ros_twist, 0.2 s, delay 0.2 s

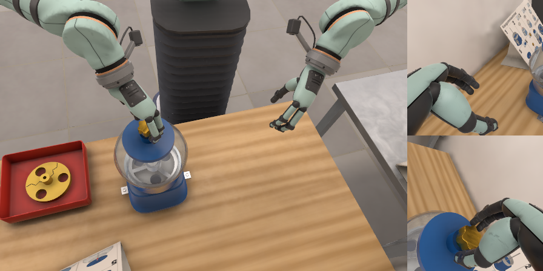R 548 -191 326, -1 -2 -100, 82 57 -1, 46, tips 13 10 104, 18 68 105, 3 69 105. L 551 80 343, -10 -41 -91, -97 24 0, 52, tips 13 -7 105, 18 -72 105, 4 -71 105. Camera 862 -159 825, -48 14 -86, 15 99 8

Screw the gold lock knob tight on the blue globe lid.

right_twist: {linear: {x: 0.000, y: 0.000, z: 0.000}, angular: {x: 0.02, y: 0.01, z: 2.08}}
right_gripper: {position: 0.045}
right_thumb: {thumb_x: 0.000, thumb_y: 0.006, thumb_z: 0.000}
right_index: {index_x: 0.000, index_y: -0.008, index_z: 0.000}
right_middle: {middle_x: 0.000, middle_y: -0.007, middle_z: 0.000}
left_twist: {linear: {x: 0.000, y: 0.000, z: 0.000}, angular: {x: 0.00, y: 0.00, z: 0.00}}
left_gripper: {position: 0.053}
left_thumb: {thumb_x: 0.000, thumb_y: 0.000, thumb_z: 0.000}
left_index: {index_x: 0.000, index_y: 0.000, index_z: 0.000}
left_middle: {middle_x: 0.000, middle_y: 0.000, middle_z: 0.000}
